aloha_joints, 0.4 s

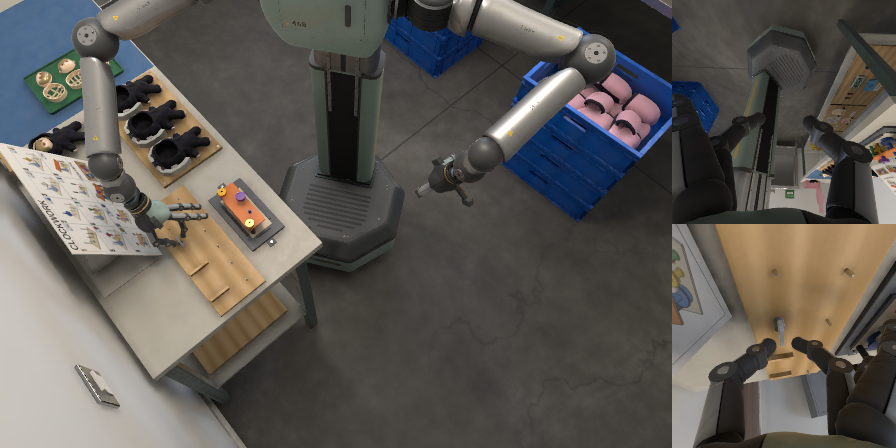R joints 73 53 -105 74 -45 17 -33, 564 -326 858, 9 40 -91, -85 51 14, 17, tips 0 -18 145, 23 102 129, 0 16 147, -23 98 133. L joints 76 82 -103 123 -68 8 -89, 279 324 945, -25 -32 -91, 79 -61 0, 44, tips 0 31 144, 23 -101 131, 0 -30 146, -23 -102 129. Torso joints 855. Base. Camera 1008 266 2175, -41 -12 -91, -24 97 -1
[1.322, 1.436, -1.797, 2.155, -1.182, 0.132, -1.560, 0.35, 0.000, 0.031, 0.144, 0.023, -0.101, 0.131, 0.000, -0.030, 0.146, -0.023, -0.102, 0.129, 1.268, 0.924, -1.837, 1.293, -0.785, 0.300, -0.582, 0.14, 0.000, -0.018, 0.145, 0.023, 0.102, 0.129, 0.000, 0.016, 0.147, -0.023, 0.098, 0.133, 0.855, 0.000, 0.000, 0.000]

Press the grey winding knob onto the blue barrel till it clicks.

[1.322, 1.437, -1.798, 2.155, -1.182, 0.132, -1.561, 0.35, 0.000, 0.031, 0.144, 0.023, -0.103, 0.129, 0.000, -0.029, 0.146, -0.023, -0.102, 0.129, 1.238, 0.898, -1.842, 1.238, -0.761, 0.324, -0.607, 0.05, 0.000, -0.013, 0.145, 0.023, 0.102, 0.130, 0.000, 0.010, 0.147, -0.023, 0.103, 0.130, 0.855, 0.000, 0.000, 0.000]
